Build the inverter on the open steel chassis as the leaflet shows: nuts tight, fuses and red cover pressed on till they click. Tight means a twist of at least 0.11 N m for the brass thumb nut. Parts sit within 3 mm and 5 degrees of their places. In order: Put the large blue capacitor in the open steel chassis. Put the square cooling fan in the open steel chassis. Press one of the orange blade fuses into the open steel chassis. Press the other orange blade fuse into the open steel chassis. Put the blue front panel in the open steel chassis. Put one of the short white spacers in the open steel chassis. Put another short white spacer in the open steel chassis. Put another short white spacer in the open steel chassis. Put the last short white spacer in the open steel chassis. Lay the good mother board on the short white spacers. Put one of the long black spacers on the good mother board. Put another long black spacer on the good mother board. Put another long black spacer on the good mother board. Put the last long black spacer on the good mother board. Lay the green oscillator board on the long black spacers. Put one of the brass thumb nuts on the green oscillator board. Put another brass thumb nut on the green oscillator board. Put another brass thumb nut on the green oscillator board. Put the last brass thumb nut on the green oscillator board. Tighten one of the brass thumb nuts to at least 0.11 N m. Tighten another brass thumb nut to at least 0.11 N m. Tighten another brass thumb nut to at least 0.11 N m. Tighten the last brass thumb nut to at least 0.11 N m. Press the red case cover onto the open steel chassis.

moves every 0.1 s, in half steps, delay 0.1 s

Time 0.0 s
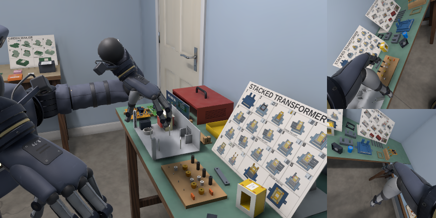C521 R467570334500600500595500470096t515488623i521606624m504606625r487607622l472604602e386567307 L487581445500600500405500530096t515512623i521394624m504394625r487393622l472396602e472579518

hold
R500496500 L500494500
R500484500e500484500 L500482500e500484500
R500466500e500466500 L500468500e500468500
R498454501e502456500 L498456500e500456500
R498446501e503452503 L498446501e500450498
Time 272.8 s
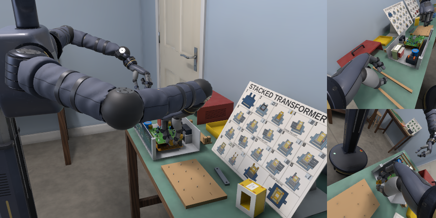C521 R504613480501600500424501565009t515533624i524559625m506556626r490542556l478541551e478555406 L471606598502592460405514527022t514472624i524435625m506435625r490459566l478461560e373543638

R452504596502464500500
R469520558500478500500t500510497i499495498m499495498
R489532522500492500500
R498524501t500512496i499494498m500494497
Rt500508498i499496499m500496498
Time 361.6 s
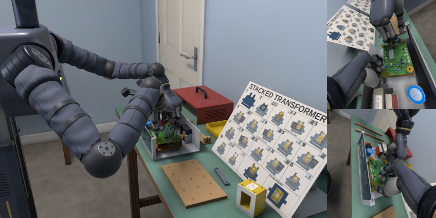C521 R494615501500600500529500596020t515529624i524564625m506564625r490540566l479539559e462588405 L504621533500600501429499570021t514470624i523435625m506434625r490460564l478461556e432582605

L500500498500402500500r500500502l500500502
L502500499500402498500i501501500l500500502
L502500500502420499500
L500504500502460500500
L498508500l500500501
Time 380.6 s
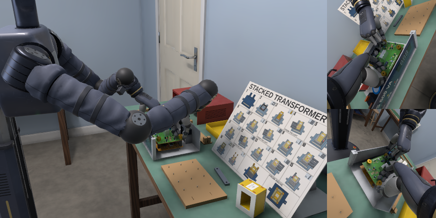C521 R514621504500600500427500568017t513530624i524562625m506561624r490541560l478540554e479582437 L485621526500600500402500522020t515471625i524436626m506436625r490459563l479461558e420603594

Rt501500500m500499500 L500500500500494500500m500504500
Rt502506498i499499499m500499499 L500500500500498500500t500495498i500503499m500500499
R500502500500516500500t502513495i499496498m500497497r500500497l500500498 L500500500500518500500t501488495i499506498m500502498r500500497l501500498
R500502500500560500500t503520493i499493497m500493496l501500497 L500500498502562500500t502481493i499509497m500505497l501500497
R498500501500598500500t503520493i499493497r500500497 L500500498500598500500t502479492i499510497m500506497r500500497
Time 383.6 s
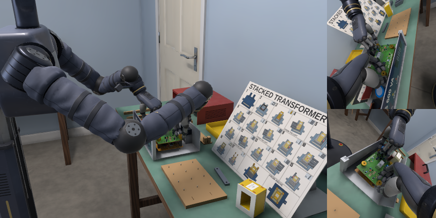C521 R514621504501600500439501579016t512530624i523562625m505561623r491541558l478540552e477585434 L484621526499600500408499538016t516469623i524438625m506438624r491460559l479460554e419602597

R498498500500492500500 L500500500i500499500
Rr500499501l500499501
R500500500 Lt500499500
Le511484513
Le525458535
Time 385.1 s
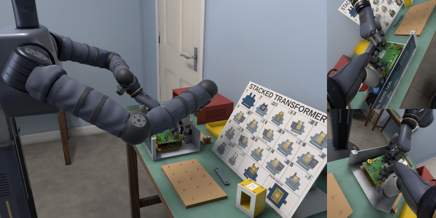C521 R514621504500600500427500568017t513530624i523563625m505561624r491540560l478539554e479583438 L484621526500600500402500521016t515469625i523438625m506438624r491460559l479460554e436570609

hold
Lt500499499
hold
hold
R500500500500496500500t502500500i500498501m501497501r499500506l500500505 L500500498500498500500t499501501i500503501m500502502r499500507l500501506
R500500500500492500500 L500500498500494500500
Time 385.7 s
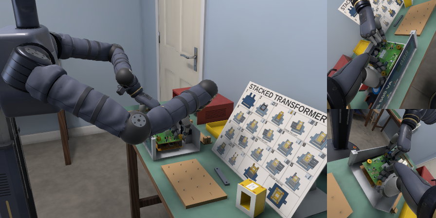C521 R514621504500600500427500568017t513530624i523563625m505561624r491540560l478539554e479583438 L485621526500600500402500521016t516469624i524438625m506438624r491460559l479460554e439563610

R500500500500496500500t501500500i500497500 L500502500t499501500i500503500m500503501
R500500500500510500500t501503500i500500499m500501500 L500502502502508500500t500495499i499502499m500501499r500500501l500500501
R500500500500548500500t501510498i500497499m500498499r500500498l501500499 L498504501502548500500t501487497i499506498m500504498r500500498l500499498
R500500500500584500500t502517495i499494498m500494497r500500497l501500497 L498502500502586500500t502481494i498508497m500507496r500500497l501500497e483440535
R496500499500586500500t502521493i499492497m500492496r500500497 L500498500500588500500t502479492i498510496m500508496r500500497l501500497
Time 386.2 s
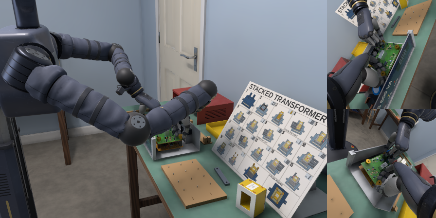C521 R515621504500600500436500577014t515531624i523560625m506559625r490540565l478539559e477584435 L484622526500600500406499534011t515467624i524442625m506441624r490460565l479461559e438562611

R496500501502572500500t504519493r500500497l501500497 L502498500498572500500t501481493r500500497l501500497
R498498501502564500500t505520493i499492497m499493497r500500497 L502498500498562500500r500500497e509450498
R497498503502560500500t506520493i498493498l500500498 L502496500498560500500r500500497l500500498
R495498503502560500500r500501497l500500498 L502496500498560500500r500500497l500500498
R495498503500560500500t507519493l500501498 L502498500498560500500e506514493
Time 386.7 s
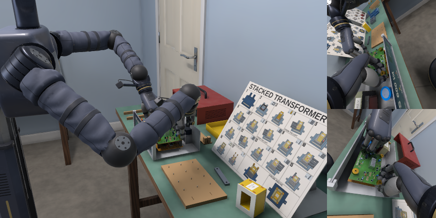C521 R515621504500600500499500600008t512534623i524558624m506556624r490540561l479540555e469592422 L484622526500600501449499586008t516465624i524442625m506442624r490460561l479461555e438546614

R497500505500560500500 L502496499498562500500r500499497l500499498e502554492
R497500505500564500500i499491496r500501498l500501498 L502496499498566500500e501576486
R495500505500580500500e475532510 L502496499500582500500e515582463
R497500505500594500500 L500496500500596500500t500482494r499499499l500499499
R497498505502568499500i498492497r500501499l500501499 L500496498498568500500
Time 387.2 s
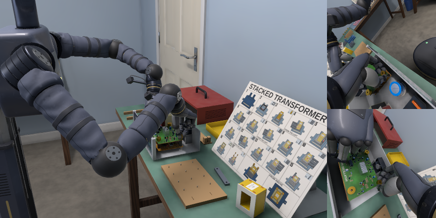C521 R515621504500600499559501581008t513534623i524558624m505556624r490542557l478541552e462597419 L485622526500600501510499599008t516465624i524442625m506442624r490459557l479460552e440560609

R497498505500528498500 L500496498498526500500
L500496500500506500500r500498499l500499499
hold
Lt499486495i499508498m499506498
Rt504515495i499493498m500495498 Lt499492498i499505499m500503499
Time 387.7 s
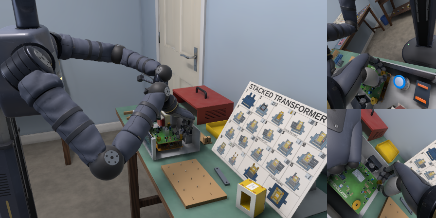C521 R515621504500600500581500559008t514534623i523558624m505556624r490542556l478542551e460601422 L485622526500600501540499592008t516465624i524442625m506442624r490457556l478458551e444563603

R499498506502502500500t501506498i500497499m500498499 L500496500498504500500t499497499i499502499m500501499
R499498506502506500500t500499500i500501500m500501500 L500498498498506500500t500501500i499499500m501500500
R499498504500502500500t500498500i500502500m500502500 L500498500t500501500i500498500m500498500
R497496503500492500500t501498500i500503500m500503500 L500496500500494500500t500502500i500497500m500497500
R498494501500454500500 L500494500502456500500
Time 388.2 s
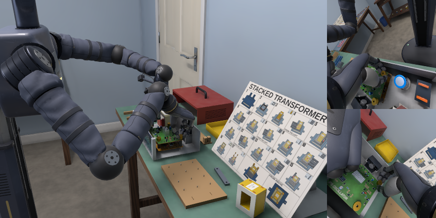C521 R515621504500600500582500557012t513531624i524559624m505558624r490542556l478542551e460601423 L485621526500600500542500591012t516468624i524440625m507441625r490457556l478458551e444563603

R500492502500414502500i499500500 L500494502502414500500e460480556
R500494500500406500500i500499500 L498496501500404500500m500499500
R500496500502416500500i500499500 L498498501498416500500t500501500i500499500m500499500r500502503l501502502e470468540
R500498500502422500500 L498500500498424500500t499501500m500498501r500501503l501502503e475490527
R502500499500424500500 L499502498500424500500i500498500r500502506l501502506e472536516
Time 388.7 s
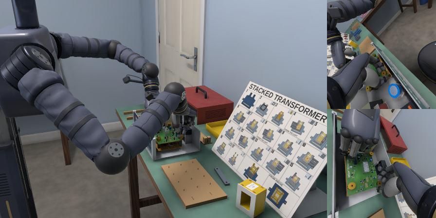C521 R514620504500600499530501595015t514530624i523560624m505560624r490542556l478542551e466593418 L485620526500600501478499598016t516469624i524438625m506438624r490457556l478458551e437558613

R502500500500424500500i500502500m500503500r500499502l500499501 L499502498500422500500t499501500r500501504l500500504e468574505
R500498502502422500500i500502501r500499504l500500503 L500500502500420498500m500499500l500501502e468596488
R498504500500410500500r500499504l500500503 L501504502500410498500r500500502l500500502e473614465
R500508500500396500500t501500500l500500502 L502508500500396500500r500500502
R502506500500422502500 L501506502500418500500r500500502
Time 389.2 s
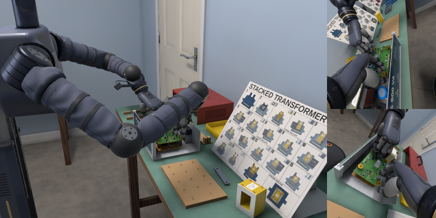C521 R514620504501600500455500589017t514530624i524562625m505563624r490541560l478541554e475586429 L484621526500600500417500555019t515470624i524436625m506436625r490459562l478461557e429577612

R502502500500466500500r500500501 L501502502502464499500r500500502l500500502
Rl501499501 L498502500502492500500r500500502
R498500500
Rt500500501i500499500m501501501r500499505l501498505 Lt500498500i500501500m500501500
R500500500500498500500t500504501i500496500m501497501 L500500500502498500500t500495500i500499500m500505500
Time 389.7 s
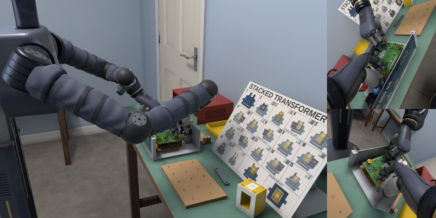C521 R514621504500600500426500568018t515529624i524562625m505563624r490541561l478540555e479582437 L485621526500600500402500521020t515471624i524436625m506436625r490459565l478461559e430584606

R500500500500494500500t500499500 L500500500500494500500
Rm500496500 L500500500500496500500t500499500i500501500m500500499
R500500502498502500500t500506498m500500499r500500499 L500500500500502500500t501494498i500504499m500500499r500500499l501500499
R500502500498534500500t501516496i499496498m500497498r500500497l500501498 L500502500500534500500t501486495i499507498m500504498r500500497l501500498
R500502500500576500500t502523493i499492496m500493496l501500497 L500502500500578500500t502479492i499510497m499508497l501500497
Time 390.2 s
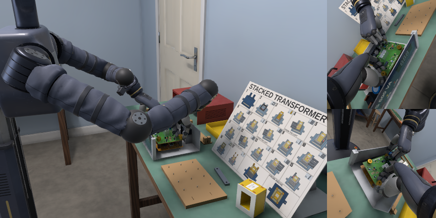C521 R514621504500600500425500566015t515529624i524558625m506559625r490540566l479539559e479582438 L485621526500600500402500520016t515468625i524436625m506439624r490459565l478461559e430585606

R498500500502594500500t503522493i498491497r500500497l501500497 L499500498500596500500t501480493i499511497r500500497e494442544
R498498501502592500500i498491497r500500497l501500498 L496500493500592502500t501481493i499514496r500500497l501500498
R498498501502588500500r500500497l500500498 L490500489497588503500t503483494m500502499r500500497l500500498
R498498501502584499500t505520493r500500497l500500498e462532462 L494498492498586501500r500500497l500500498
R495498503502584499500r500500497l500500498e456546487 L493498494498584501500t508486495i499510497m500502500l500500498
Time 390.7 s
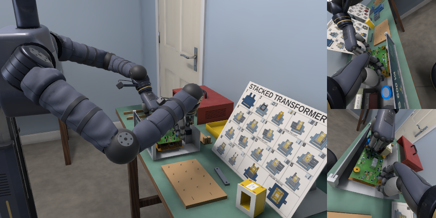C521 R515622504500600499494501600009t513534624i523558625m506557623r491540561l479539556e470590422 L485622527500600501445499583002t510460622i523439625m505447621r490460561l479460555e430572614

R497498503500586500500 L493498494498586501500t509486495r500499497l500499498
R497500503500592500500t506519493r499501498l500501498e464542512 L491498496500594502500t509486495i499511497m500502500l500499498
R497500503500600498500 L490498498500602502500l500499498
R497498503500574498500 L490498498500576502500t509487496r499499499
R497498503500532498500t506519493r500501499l500501499 L490498500500534502500t509490497i499510497m500500501l500499499
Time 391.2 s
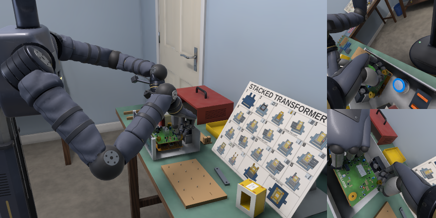C521 R515622504500600500572501570008t513534624i523558625m506557623r490541558l479540552e460601422 L486622526501600500526500596001t510459622i524439625m506448622r490459557l478459552e440570605

Lt509491498i499508498m500499501r500499499
Lt510493498i499506498m500498501r500499499
Rt506517494r500501499l500501499 Lt509495499i499505499m500498501
R497498505500502500500t503508498i499496499m500498499 L491500504501502502500t504498499i499502499m500499500
R497498505500506500500t500499500i500501500m500501500r500499500l500499500 L491500504501506502500t500499500i500499500m500501500r500501500
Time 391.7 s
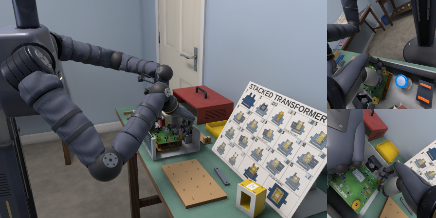C521 R515622504500600500581500559009t514534624i524558625m506557623r490542556l478542551e459603424 L486621526501600499540500592004t510462623i524439626m506446623r490457556l478458551e442570602

Rt500498500i500502500m500502500r500499501l500499501 L491498504t500501500i500498500m500500499
R497496503500498500500t500498500i500503500m500503500 L493496502502498500500t501502500i500497500m500498500
R498494501498464500500t501498500 L495496503502464500500t502503500i500496500m500496500
R500492502498420500500 L495496503502420500500t504505501i500497500m500493501r500500503l500501501
R500492500500402500500 L495496503500402500500t506506501i501500500m501491501r500501503l501502505
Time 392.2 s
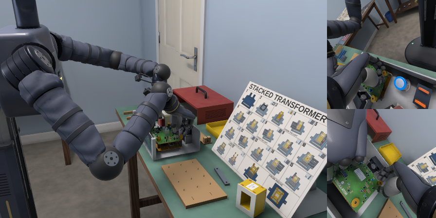C521 R514621504500600499569501572016t513530624i524561625m506561623r490541557l478541552e460602423 L485621526501600501524499597011t509465623i524435625m506443623r490458556l478458551e441570603

R500494500502406500500 L496498501500406500500i500501500m501492502r500501507l500501504
R502498499501410502500 L499500498498410501500m500497501l500501502e460518528
R502500499501408502500 L499500498498410500500r500500504l501502503e456564504
R502500500502404500500i500501500r500500502l501500501 L500500498500406500500m500501500r500500502l501501503e455604475
R500502500500400500500i500502500m500502501 L500502502500398500500r500500502l501501502e461616447
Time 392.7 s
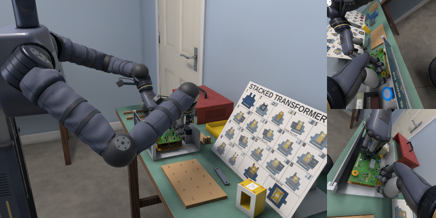C521 R514620504500600500487500599017t514530624i524561625m506561623r490541557l478541552e469591423 L485621526500600500440500580020t514471624i524436625m506435625r490460564l479461557e429576613

R500506500500392500500l500500502 L500506502502388499500r500500502l500500502
R500508500500412500500r500500502 L501506502502410499500
R500504500500456500500l500500502 L502504500500456498500
Rr500500502 L500502500502488500500l500499501
L498500500
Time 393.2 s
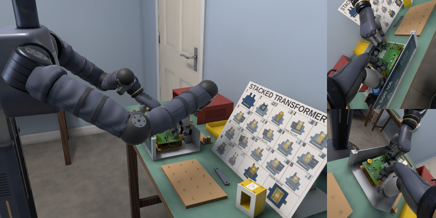C521 R514621504500600500426500568019t514529624i524563625m506562624r490541560l478541555e479583438 L485621526500600499402501522020t514471624i524436625m506436625r490460566l479462559e424596601

Rl501499501
R500500500500498500500t501500500i500496500m500497501r500499505l501498505 L498500500500498500500t501496500i500505500m500505500
R500500500500494500500 L500500500500494500500
Ri500496500m500497501 Li500501500m500505500
R500500500500500500500t501505499i500499499m500500499l500501500 Lt501496499i499503499m500500499l500500499
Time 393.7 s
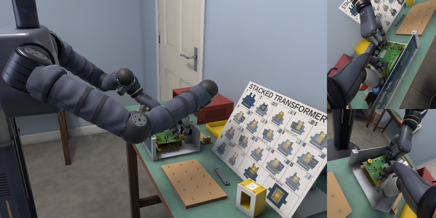C521 R514621504500600500425500566016t515529624i524560625m506560625r490540566l479539560e479583438 L485621526500600500402500519015t515469624i524439626m506440625r490460566l478461560e424596600

R500500500500528500500t501513497i499497499m500497498r500501498l500500498 L499502498500530500500t501489497i499505498m500502498r500500497l501500497
R500500500500576500500t502520494i499494497m500494496r500500497l501500497 L500502498500576500500t502483494i499508497m500505497
R498500500500602500500t502520493i499493497m499493497r500500497l501500497 L499500498500602502500t502482494i499509497m499506498r500500497l501499497
R498498500502604500500t504519494i499492497r500500497 L499498498500604500500t502482494i499508497m499505498r500500497l501500498
R498498501502600500500m500495498r500500497l500500498 L500498500498600500500t502482494i499510497m500506498r500500497l500500498
